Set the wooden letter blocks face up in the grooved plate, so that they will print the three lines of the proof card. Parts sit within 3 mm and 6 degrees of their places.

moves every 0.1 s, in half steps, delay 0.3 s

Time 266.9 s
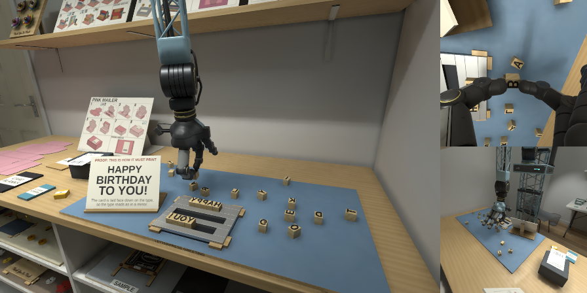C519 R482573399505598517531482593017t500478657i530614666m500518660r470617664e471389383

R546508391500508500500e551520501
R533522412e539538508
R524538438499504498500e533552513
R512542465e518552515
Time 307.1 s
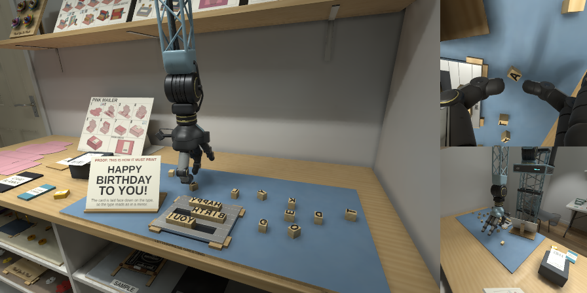C519 R470579420501600507521493597027t500474658i530622659m500524660r470624657e466398387

R435502563506490499500
R454502540
R478500517504498500500
hold
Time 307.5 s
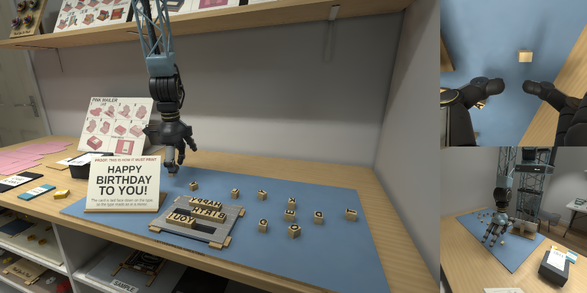C519 R454579438502599512512488598027t500474658i530625656m500524660r470624657e451403388

R500500500
hold
R500502500
R502516499
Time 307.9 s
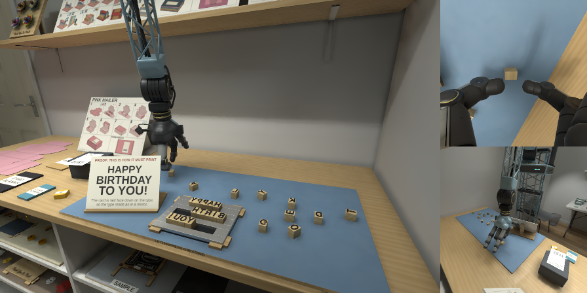C519 R451579440502599514511486598027t500474658i530625656m500524660r470624657e448404388

R502534499500498500500
R502538499
R500526500t500501500m500498500
R499512498t500505500m500495500
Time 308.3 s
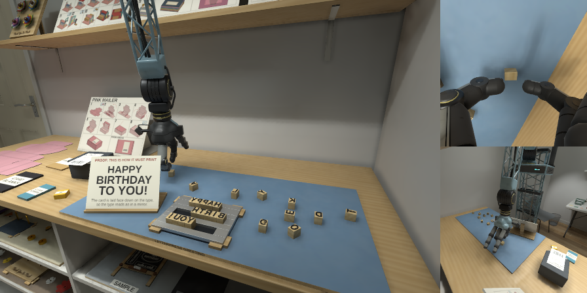C519 R451582440502599514511486598027t500474658i530625656m500524660r470624657e448407389

Rm500495500
Rm500495500
Rt500503500m500495500
Rt500503500m500499500
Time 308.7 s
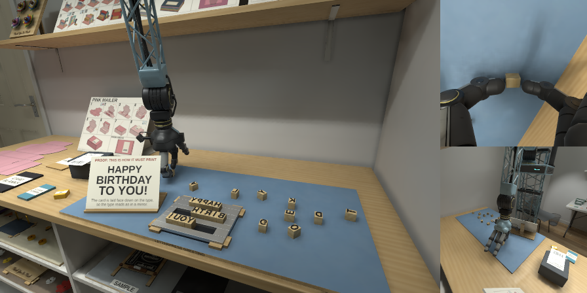C519 R451587440502599514511486598022t500476658i530625656m500521660r470624657e448410390

R500500500t500500499i500498502m500498499r500499501
Ri500494505r500495505
Rt500501499i500493506m500496498r500493506
Ri500493506r500493506
Ri500494505r500497503
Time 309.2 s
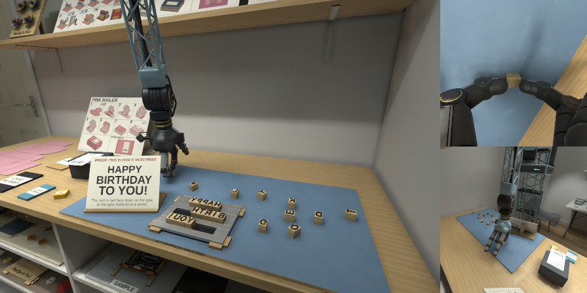C519 R451586440502599514511486598017t500478658i530624657m500519660r470624657e448410390

Rr500497502
Ri500498501r500499500
R500498500r500501499
R502482499i500499501
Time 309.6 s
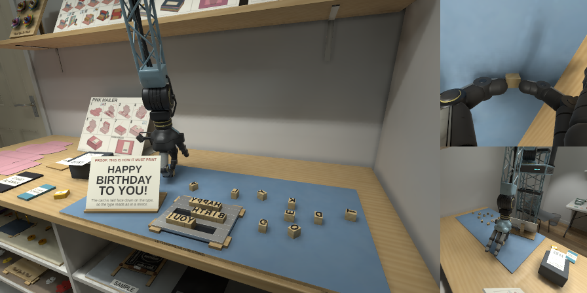C519 R451587440502599514511486598017t500478658i530616664m500518660r470618663e448410390

R503462498
R515438487501502502500
R531432466500504500500i500500499
R555448443500508500500i500502498
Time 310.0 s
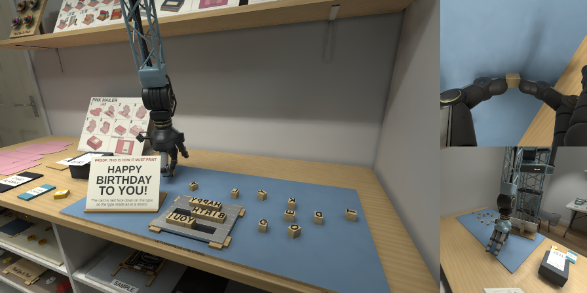C519 R451584440502599514511486598017t500478658i530615665m500518660r470614666e449406389

R572476420500510500500i500501499
R579494404500510500500i500499501
R576500396500512500500
R568500389500512500500
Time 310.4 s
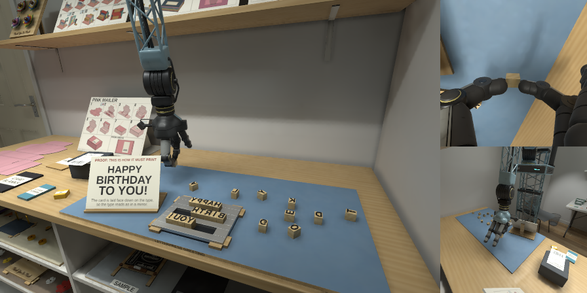C519 R459573432502599515514485598016t500478658i530615665m500518660r470615666e457394385

R560500387500512500500
R550500386502512499500
R542500381502512499500
R535500376500512500500
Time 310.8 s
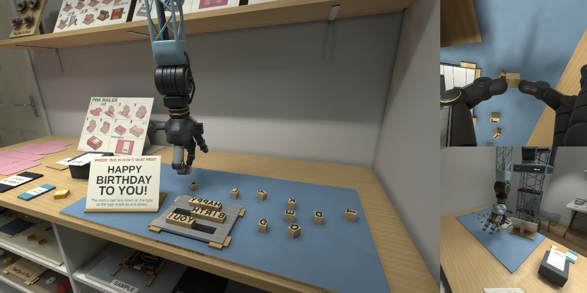C519 R474573411504599515522484596016t500478658i530613666m500518660r470615666e471390383

R528500376500512500500
R518504374500510500500
R511508378500510500500
R505522400500508500500
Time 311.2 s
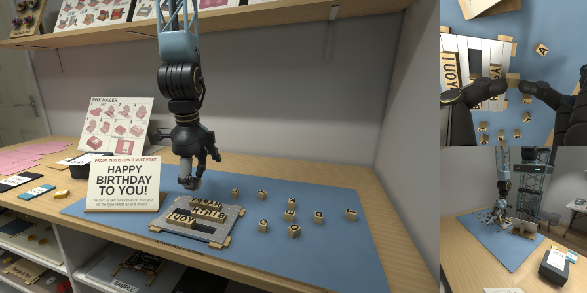C519 R482573386505598516530483594016t500478658i530613666m500518660r470615666e482389382

R500538428500506500500
R499544462500504500500
R498536485
R501520497
